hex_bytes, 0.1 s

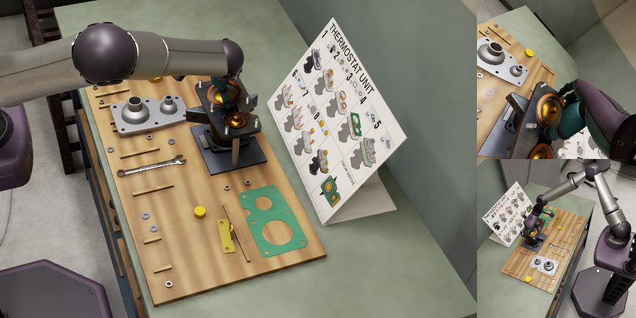R 20 1119 1199, 18 98 7, -19 -3 98, 50, tips 15 2 124, 14 91 125, 6 44 67, -10 41 60, -21 41 54. Base. Camera 2104, 4 75 66, 100 -5 0

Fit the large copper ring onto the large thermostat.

8077FD800800800800A128057F4804800800800800800800800800800800800800800800800
